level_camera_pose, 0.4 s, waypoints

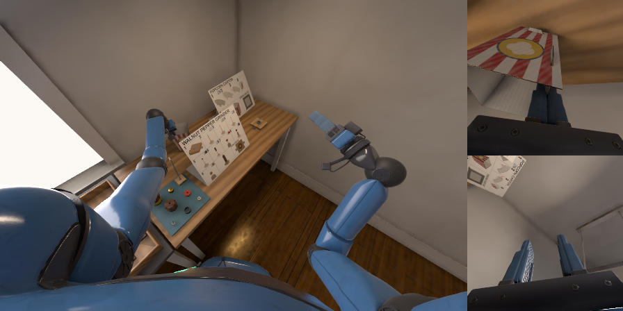R 269 309 409, -48 -8 87, -71 -55 -44, 40. L -375 657 713, -1 90 44, -93 15 -34, 5. Base. Camera 806, 0 77 63, 100 0 0
R567577352452492587429445456040 L406664428499590544407515466005 B500500500

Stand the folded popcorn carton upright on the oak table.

L406669428498590544407515466000
